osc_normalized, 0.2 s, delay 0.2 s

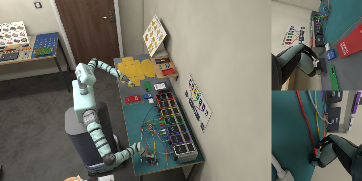R 436 -526 2, -5 -61 -79, 100 -8 0, 12, tips 14 22 91, 14 57 92, 6 37 63. L 486 259 145, 58 12 -81, -43 89 -17, 7, tips 15 -25 90, 15 -54 91, 6 -37 62. Base. Camera 196 -1119 1635, 15 65 -75, 97 -26 -3

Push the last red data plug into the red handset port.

[0.001, -0.002, 0.003, 0.005, -0.032, -0.002, 0.89, 0.000, 0.000, 0.000, 0.005, -0.007, 0.001, 0.000, 0.000, 0.000, -0.002, 0.003, 0.000, 0.000, 0.000, 0.000, 0.81, 0.000, 0.000, 0.000, 0.000, 0.000, 0.000, 0.000, 0.000, 0.000, 0.000, 0.000, 0.000]
